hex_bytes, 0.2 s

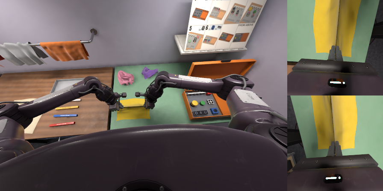R 13 645 261, -25 97 -1, -7 -1 100, 2. L -158 645 250, 25 97 2, 7 0 -100, 2. Base. Head -6 62. Camera 709, 0 88 47, 100 0 0

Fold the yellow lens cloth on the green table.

80D7F3717800800800FFF86A80B731800800800FFF800800800800800
